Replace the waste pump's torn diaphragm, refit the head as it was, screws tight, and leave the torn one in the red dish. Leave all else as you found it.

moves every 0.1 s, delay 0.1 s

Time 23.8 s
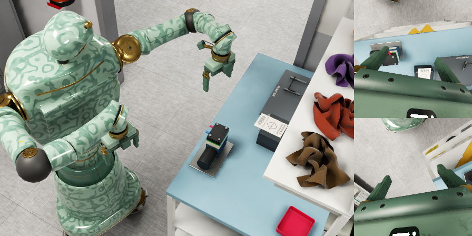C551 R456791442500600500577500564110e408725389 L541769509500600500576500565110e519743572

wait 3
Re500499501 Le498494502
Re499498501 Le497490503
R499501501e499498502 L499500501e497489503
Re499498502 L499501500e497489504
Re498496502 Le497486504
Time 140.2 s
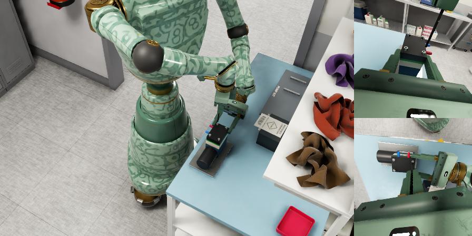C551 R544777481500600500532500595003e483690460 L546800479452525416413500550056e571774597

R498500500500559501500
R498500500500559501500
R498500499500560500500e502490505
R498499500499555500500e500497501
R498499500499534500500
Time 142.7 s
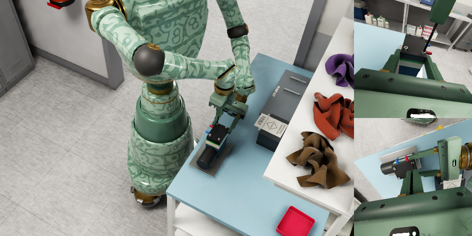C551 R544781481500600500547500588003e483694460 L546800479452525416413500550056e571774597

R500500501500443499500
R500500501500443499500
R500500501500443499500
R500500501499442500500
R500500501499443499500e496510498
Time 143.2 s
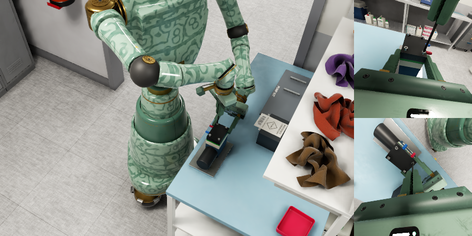C551 R543781482500600500445500583003e480703457 L546800479452525416413500550056e571774597

R499499501500444499500
R499499500500442499500
R499500500500443499500
R499500499499443499500
R499499499499443499500
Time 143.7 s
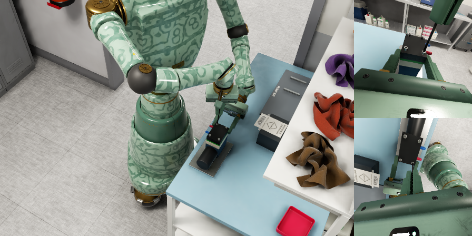C551 R543781482500600500400500492003e478710456 L546800479452525416413500550056e571774597

R499499499499443499500
R499500499499443499500
R500500498499442499500
R500500498500443499500
R500499498500443499500
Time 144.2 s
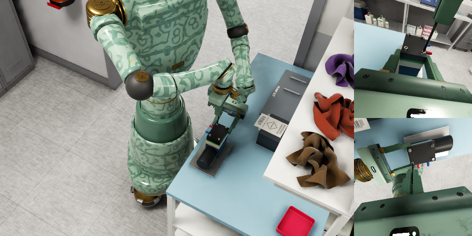C551 R542781482500600500459500409003e476717456 L546800479452525416413500550056e571774597

R501499498499442499500
R501500498499442499500
R501499499499446499500
R501495499499467499500
R501490500
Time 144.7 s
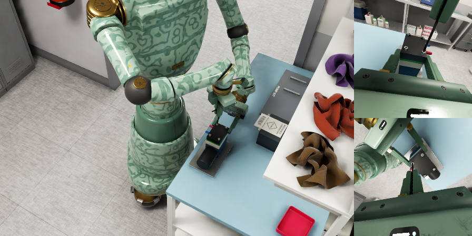C551 R542781481500600500556500417003e474723457 L546800479452525416413500550056e571774597

R500489501500498500500
R499491501
R500495500
R500498500
hold
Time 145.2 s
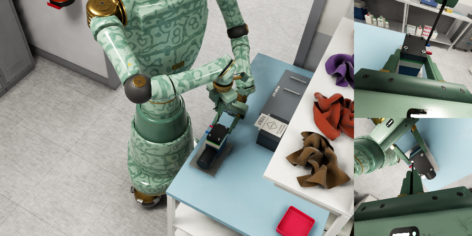C551 R542777481500600500560500420003e474721457 L546800479452525416413500550056e571774597

hold
R496494498500501500500 L500499500500500500520
R491488494500503500500
R478490485500511500500
R464495476500521500500 L500500502
R456498471500526500500 L503498508
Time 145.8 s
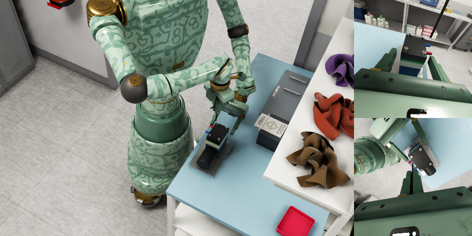C551 R538773478500600500553500415003e469718454 L546800479452525416413500550076e571774597

R453499469500527501500 L507495515500500499500
R453500469500528501500 L514491520501501492500
R454500469500528501500 L519487521502502483500
R454500469500528501500 L521484518504505474500
R453500469500527500500 L521482514507508468520e529481504
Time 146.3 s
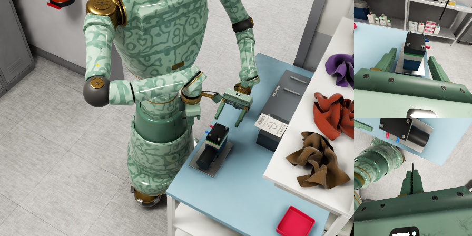C551 R513773462500600500506500400003e442714447 L552796487454532417414510551076e578770605

R454500470500527500500 L521480509508510466500
R458500473500525501500 L518478505509512466500
R468500481500518501500 L510479496510514467500
R480500488500511500500 L502482487511516469500
R491500494500505500500 L494488481512518470500
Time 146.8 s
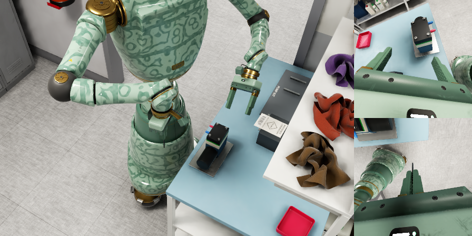C551 R490773448500600500461500408003e418712450 L560786490470566431445547569096e593760598

L488494479513519471500
L484500480515520473500
R500499501500500500500 L482505481517522475500
L481509483518523477500
L481511484518523479500
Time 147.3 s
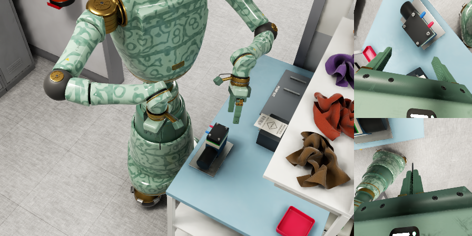C551 R488773447500600500456500410003e416711451 L554784480491590458501543590096e593753565

R500500500 L482512486519524481500
L483511488519522484500
L486508491515517489500
L491505495510511494500
L496503498505505497500
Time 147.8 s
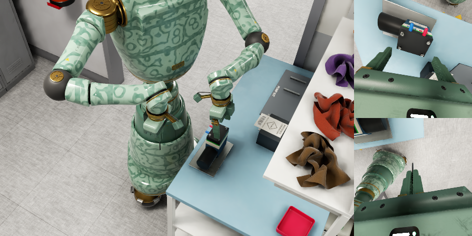C551 R488773446500600500456500410003e416711451 L544790472513598488547505588096e579744539

hold
L500499501499500500500
hold
hold
L499510501
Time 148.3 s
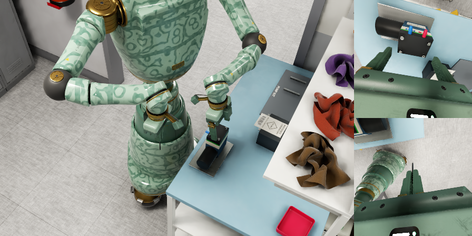C551 R488773446500600500456500410003e416711451 L543791472515598491551500586096e576743537

L497520502
L496527503
L496529502
L498525502
L499517502500500500500
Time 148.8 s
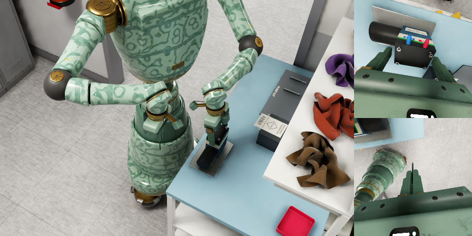C551 R488773446500600500456500410003e416711451 L542802473515598491551500586096e574748539

L500509501
hold
hold
L500499501500500500460
L500499501500500500460
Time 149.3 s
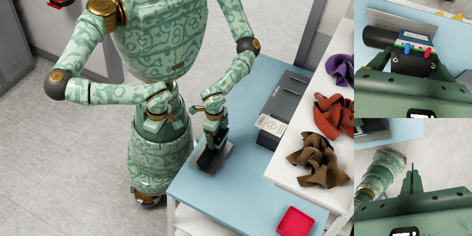C551 R488773446500600500456500410003e416711451 L542807473515598491551500586096e572750539

L500499500500500500460
L500499500500500500490
L500499500500500500490
L500499500500500500490
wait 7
L500498501
hold
hold
hold
L500495500
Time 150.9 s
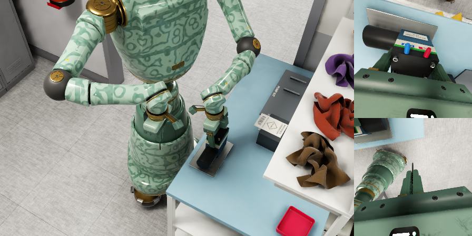C551 R488773446500600500456500410003e416711451 L542806473515598491551500586080e572750540

L500492500
hold
hold
hold
L500490500
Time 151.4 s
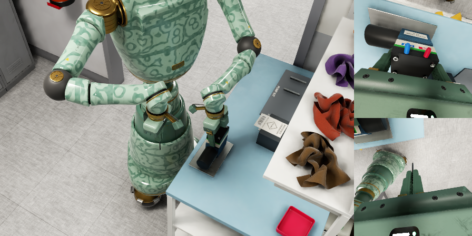C551 R488773446500600500456500410003e416711451 L542805473515598491551500586080e573749539

L500480500
L500472500
L503468503
L514464512
L526466523
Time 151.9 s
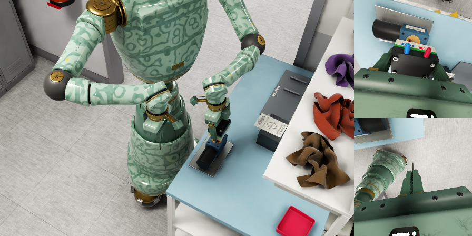C551 R488773446500600500456500410003e416711451 L543792474515598491551500586080e576745538

L536478534e538493529
L539496540
L532519542
L524537540
L518548537
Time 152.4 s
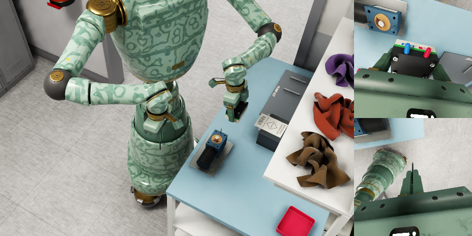C551 R488773447500600500456500410003e416711451 L561791492515598491551500586080e594744554

L514550534
L510547527
L507542520
L503534511
L501527505
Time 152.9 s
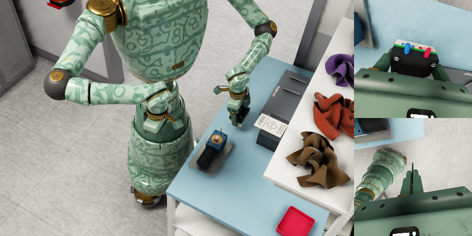C551 R488773447500600500456500410003e416711451 L567816506515599492551500586080e595755573

L500518501
L499510500
L499504500
L500501501500500500516
hold
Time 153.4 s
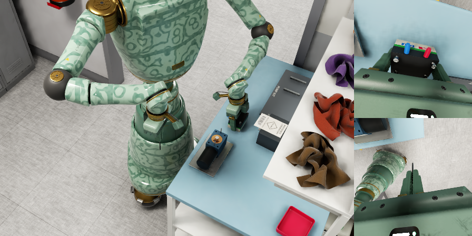C551 R488773446500600500456500410003e416711451 L567824506515599491551500586081e592758575

hold
hold
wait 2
L500492500
L499482500
L499470499
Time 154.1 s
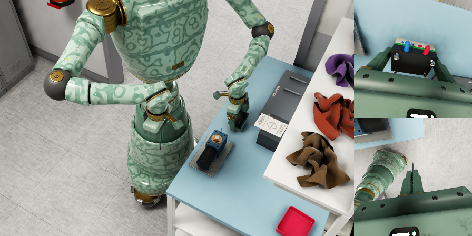C551 R488773446500600500456500410003e416711451 L567821506515598491551500586096e592758575

L498461496500501499500
L493457486497503496500
L487456476494505492500
L482457469492506490500
L478461465491506489460
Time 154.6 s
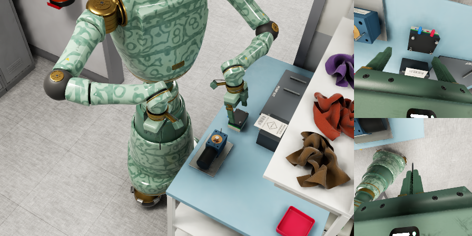C551 R488773447500600500456500410003e416711451 L564800499522596484556501583096e595753569

L472473462492506489460
L466486460492507488460
L464500462492507488466
L466509467493506489500
L474511477494504492500
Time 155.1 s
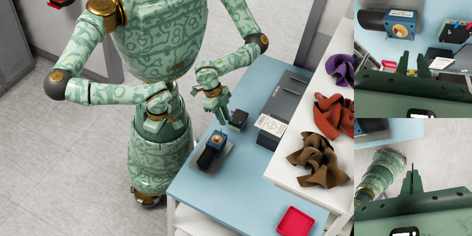C551 R488773446500600500456500410003e416711451 L547792479538586467565501576021e582751548

L484509486496503495500
L493505494
hold
hold
hold
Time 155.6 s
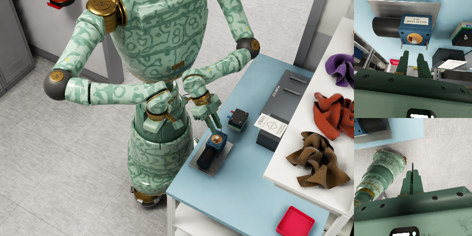C551 R488773446500600500457500410003e416711451 L540795474542582461568500574021e573753543

hold
hold
L500501501
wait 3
L501507499
L502514498
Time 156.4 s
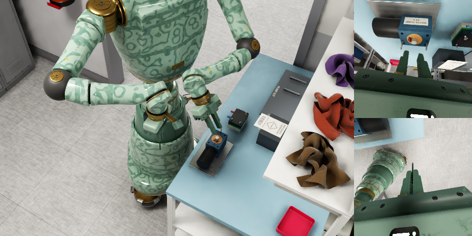C551 R488773446500600500456500410003e416711451 L540795474542582461568500574021e573753543

L501518498
L501518498e500500499
L501515499
L501511500
L500506501
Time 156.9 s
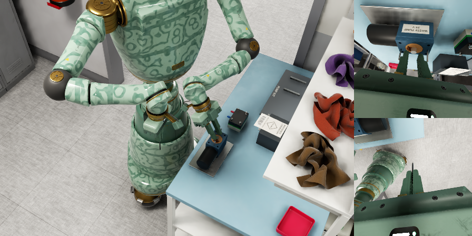C551 R488773446500600500456500410003e416711451 L541804473542582461568500574021e572753543

hold
hold
L500499500500500500479
hold
hold
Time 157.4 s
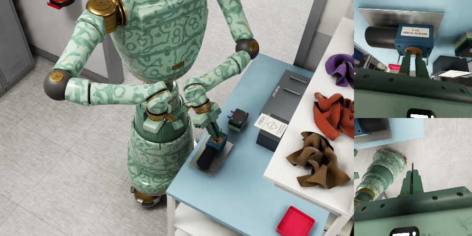C551 R488773446500600500456500410003e416711451 L541806473542582461568500574013e572754543

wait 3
L500494500
L500487500
L499477501
L500471501
L500473500e503494496
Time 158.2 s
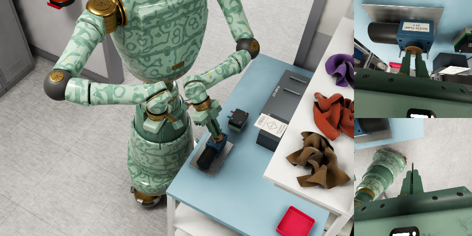C551 R488773446500600500456500410003e416711451 L541800473542582461568500573013e573753543

L500479500e502494495
L500488499
L500496500
hold
hold
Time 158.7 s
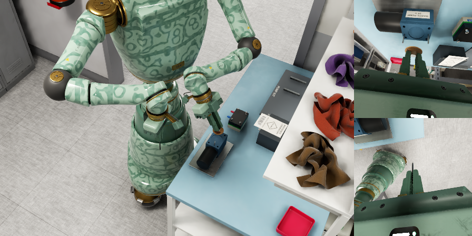C551 R488773446500600500456500410003e416711451 L541791473542582461568500574013e574751541

hold
B502497499
B505493498
B508487496
B512482495
B515476494
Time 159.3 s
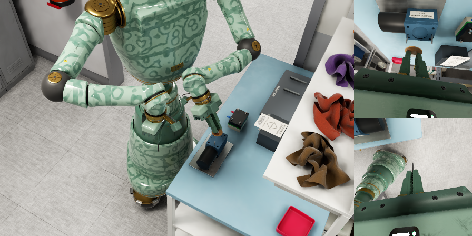C551 R486773444500600500456500410003e414711448 L540791470542582461568500573013e572751538

B518472492
B521468491
B523465490
B525461489
B526458488
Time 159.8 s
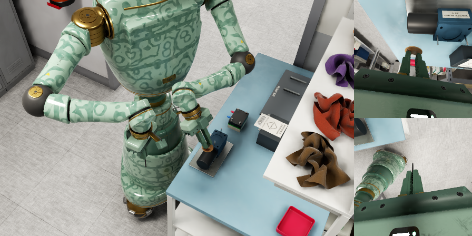C551 R475773426500600500453500412003e403711433 L529791451541582460570500571013e564751518

B527456488
B528455488
B529455488
B529455487
B528456487
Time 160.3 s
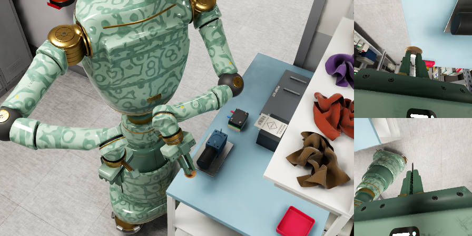C551 R457773401500600500449500414003e386711411 L512791423539582458573500568012e550751489

B527457488
B526459489
B524462490
B522466490
B519470491
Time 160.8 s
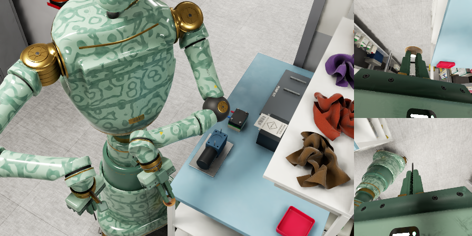C551 R438773378500600500446500416003e368711391 L495791397537582457576500565012e536751461

B517474493
B514479494
B511483495
B507489497
B503494499
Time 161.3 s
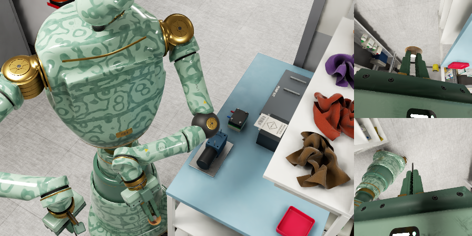C551 R427773364500600500443500418003e357711380 L484791383536582456578500562012e527751445

hold
hold
hold
hold
hold
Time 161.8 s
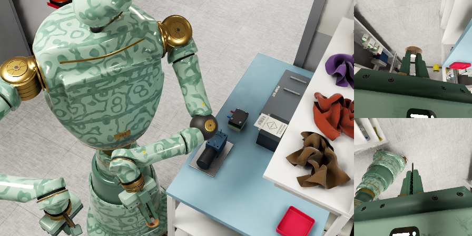C551 R426773364500600500443500418003e356711379 L483791382536582455578500562012e526751444

hold
L501499502
L504496508
L510493516500499500500
L525491524
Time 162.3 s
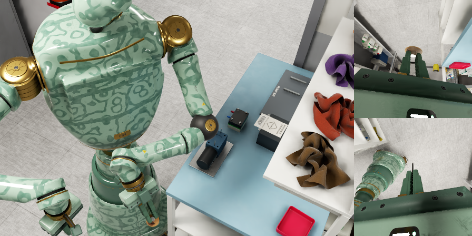C551 R426773363500600500443500418003e356711379 L484790383536582455578500562012e527752445

L541492528500498500500e538500526
L554497523500497500500e545494529
L560503514e545489531
L561508506501498499500e541485530
L561510502501497500500e535483529
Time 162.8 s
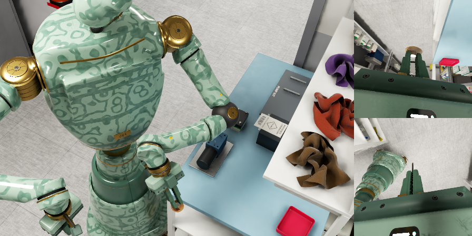C551 R426773364500600500443500418003e356712379 L506789393537582456576501565012e546750458

L561512500500497500500e530484529
L561512499e526485527
L561512498500498500500e522486525
L560511498500498500500e517487522
L561512499500498500500e514488520
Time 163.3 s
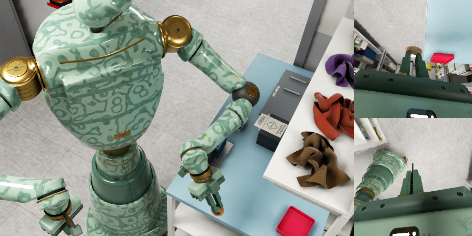C551 R426773364500600500443500418003e356712379 L539795392539582458574500568012e562742472

L561512499499498500500e512489516
L560512498499498500500e509491511
L560512498500498500500e506493507
L560512499500498500500e503494503
L559512499500498500500
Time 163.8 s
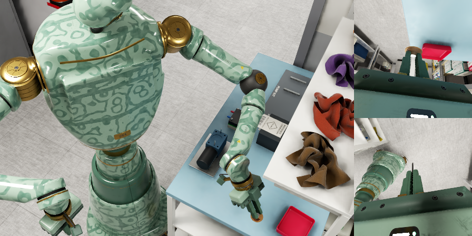C551 R426773363500600500443500418003e356712379 L572802390540582460571500570012e568737480

L558512499499498500500
L555512498499498500500
L541508498500498500500
L526505499
L511502500
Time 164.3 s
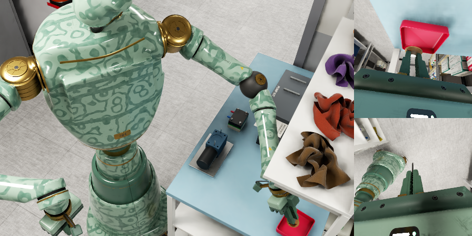C551 R426773363500600500443500418003e356711379 L602809388542582461569500573012e567736476

hold
L499500500
hold
L499502500
L500508502
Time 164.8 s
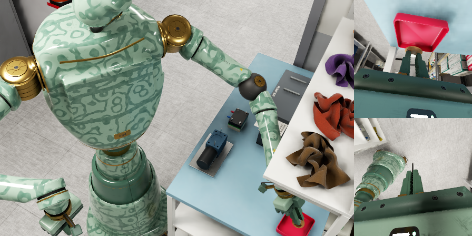C551 R426773363500600500443500418003e356711379 L605809388542582461568500573012e566736475

L500516503
L500524503
L501526503
L501520502
L500512502
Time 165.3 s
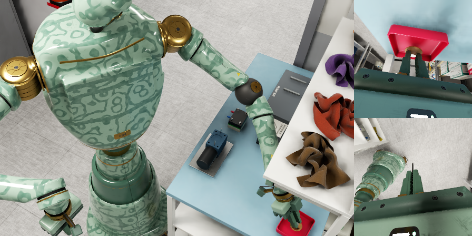C551 R426773363500600500443500418003e356711379 L605819389542582461568500573012e563740472

L500505501
L500501501500500500510
hold
hold
hold
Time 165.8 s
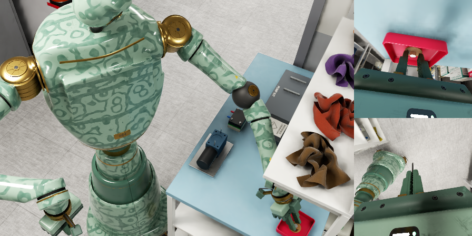C551 R426773363500600500443500418003e356711379 L606822389542582461568500573022e561742471

L499499500
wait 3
L500494500
L500488500
L500479500e511488509
L500474500e513485511
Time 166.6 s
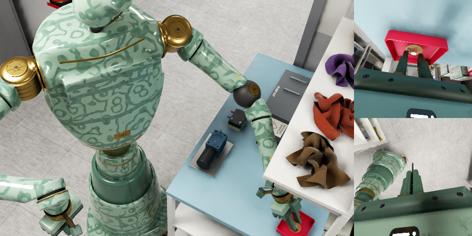C551 R426773363500600500443500418003e356711379 L605820389542582461568500573022e562741472

L500478501e509489509
L500484501e505493506
L499492500e502496503
L500497500
hold
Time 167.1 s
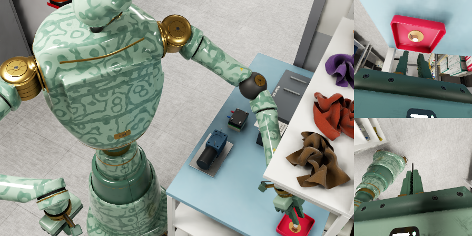C551 R426773364500600500443500418003e356711379 L605810389542582461568500573022e567736476

hold
hold
B498503501
B496507502
B493512503
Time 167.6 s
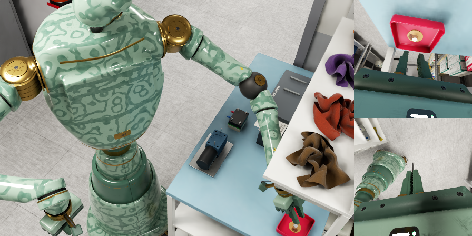C551 R427773364500600500443500418003e356711379 L606810390542582462568500573022e567736476

B490517505
B486521506
B484526507
B482530508
B479533509
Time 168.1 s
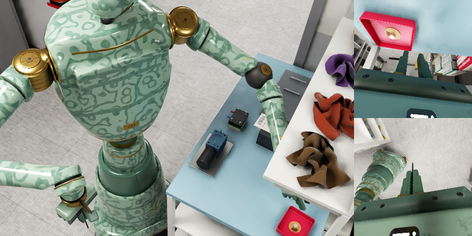C551 R436773375500600500445500416003e364711387 L615810405543582462567500575022e573736488

B477536510
B475539511
B475540511
B474542512
B473543512
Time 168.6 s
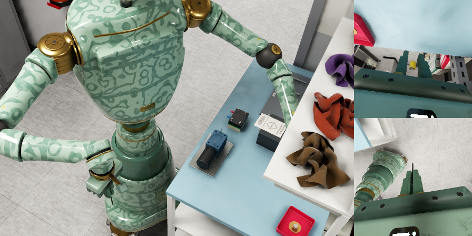C551 R453773395500600500448500414003e381711404 L631810432544582464564500577022e585736513

B473543512
B473542512
B474541512
B475540511
B476539511
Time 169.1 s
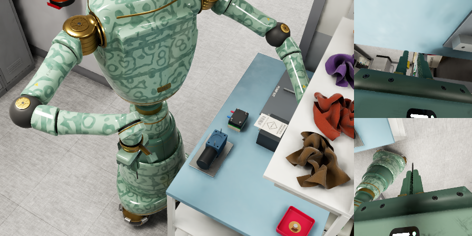C551 R471773419500600500452500412003e398711424 L647810464546582466560500580022e598736543

B477536510
B479533509
B482528508
B484525507
B487521506
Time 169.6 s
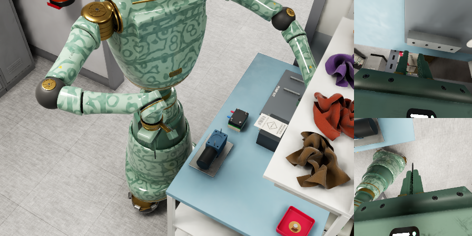C551 R485773438500600500455500411003e412711442 L659810489547582468557500582022e608736567

B490516504
B493511503
B496506502
hold
hold
